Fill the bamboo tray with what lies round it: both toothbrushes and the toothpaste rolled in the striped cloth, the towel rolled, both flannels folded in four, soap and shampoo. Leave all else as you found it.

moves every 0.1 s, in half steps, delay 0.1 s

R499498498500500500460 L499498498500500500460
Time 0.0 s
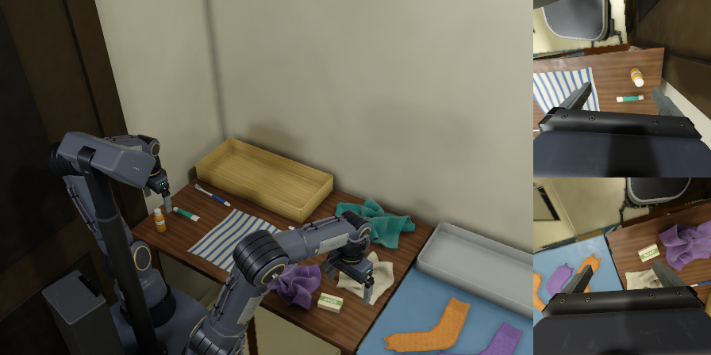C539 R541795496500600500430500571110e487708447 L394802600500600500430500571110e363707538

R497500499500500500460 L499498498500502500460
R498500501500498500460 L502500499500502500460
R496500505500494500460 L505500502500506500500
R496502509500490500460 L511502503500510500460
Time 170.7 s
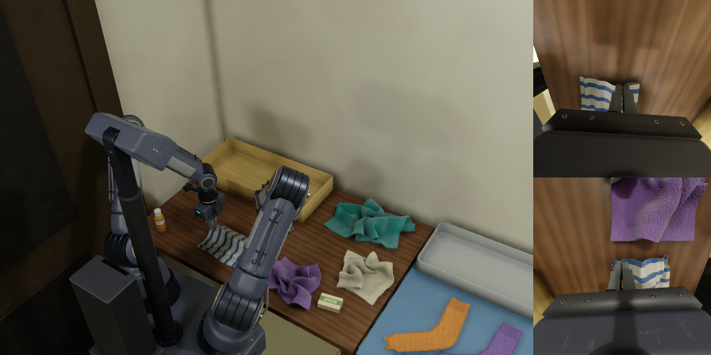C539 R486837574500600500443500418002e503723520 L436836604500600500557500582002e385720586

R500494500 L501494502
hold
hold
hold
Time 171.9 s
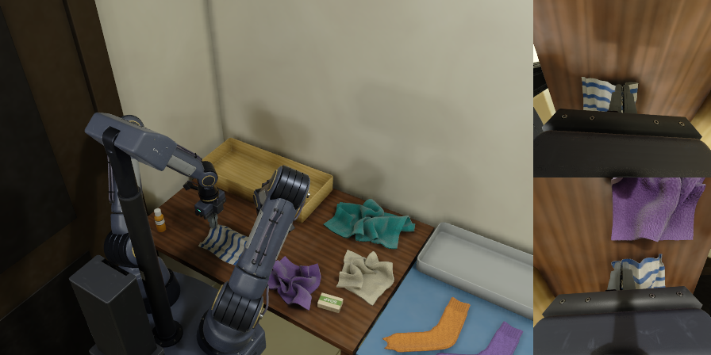C539 R486836574500600500443500418002e503723520 L436835605500600500557500582002e385720586

hold
hold
hold
hold
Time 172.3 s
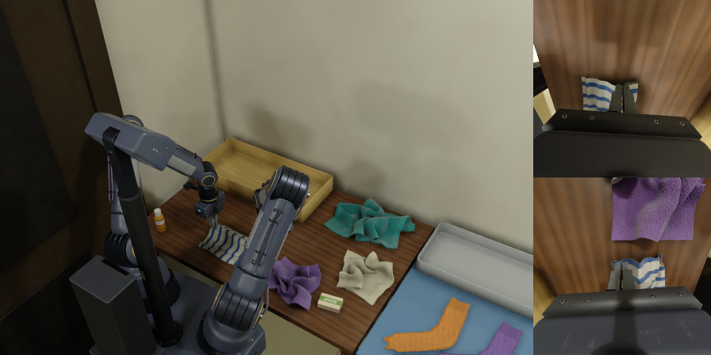C539 R486836574500600500443500418002e503723520 L436835605500600500557500582002e385720586

R503496501 L502494499
R502490503 L501490502
R503482505 L503482505
R505476507 L504476509
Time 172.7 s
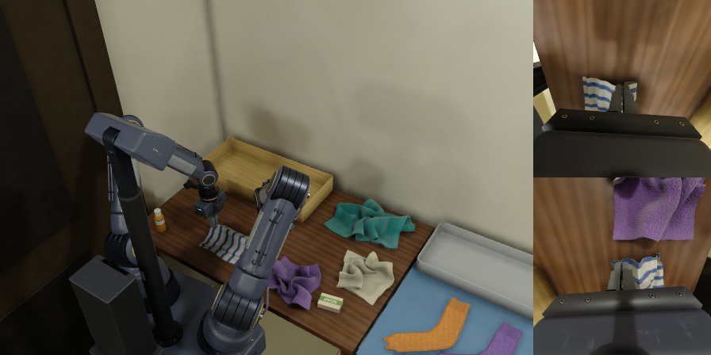C539 R487835574500600500443500418002e503723520 L437834605500600500557500582002e385720586

R507470510502500499500 L506470513502500499500
R507466514 L510468515
R509462516503500498500 L511464516503500501500
R509460516 L511462519504500499500
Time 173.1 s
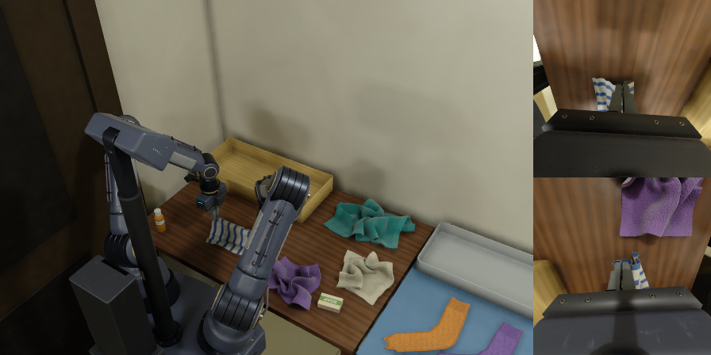C539 R488829577501600501443501418002e503721518 L438828608501600501557499582002e383719584

R510460518503500498500 L512460521503500498500
R510460518502500496500 L511460519503500498500
R510464518 L511464519
R510466518503500498500 L511466519503500498500
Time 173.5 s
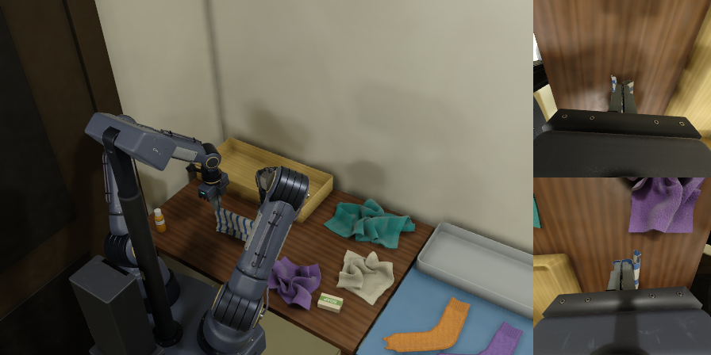C539 R490821581503600503443504418002e502720515 L441820613502600504557496582002e382717582

R510468518 L512468521
R510470518503500498500 L512470521502500499500
R512470521503500498500 L513470523503500498500
R514468524503500498500 L514470527
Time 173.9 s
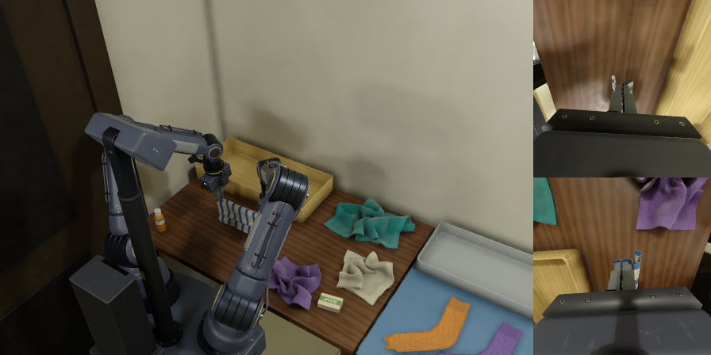C539 R493815585504600505443506418002e502719514 L443814618503600505557494582002e381717582

R514468527503500498500 L515468529503500498500
R515468529503500498500 L517468527503500498500
R518466529503500498500 L518466529505500497500
R517466527505500497500 L518468529
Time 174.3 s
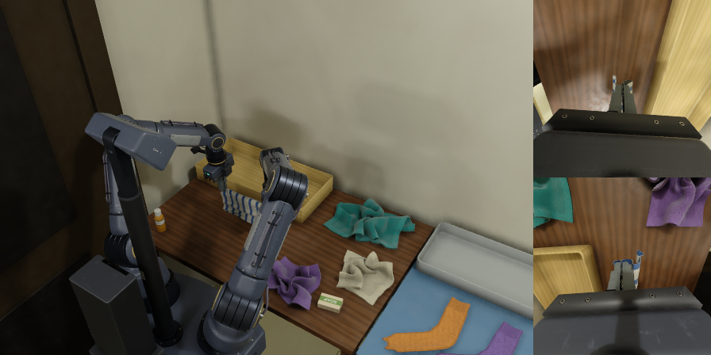C539 R496808591505600507443508418002e502719515 L447807624505600507556492582002e382717582

R517468527 L516468530503500498500
R514472527503500498500 L514470527503500498500
R514474524503500498500 L514474524503500498500
R513476523503500498500 L513476523503500498500
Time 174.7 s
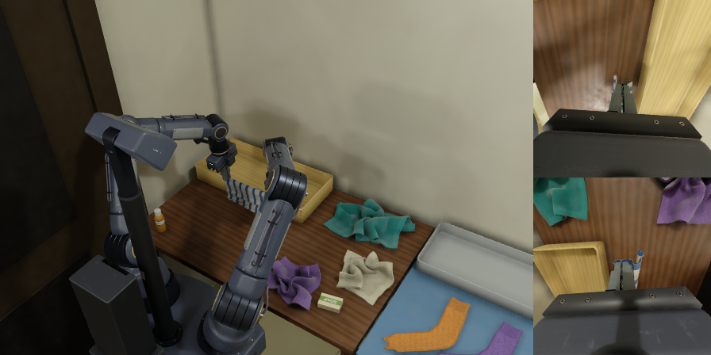C539 R499802598507599509444511418002e501720517 L450801630506599509556489582002e384718584

R513480518503500498500 L511480519
R507484514 L509482516503500501500
R506488508 L507488510
R503490505 L503492505502500499500
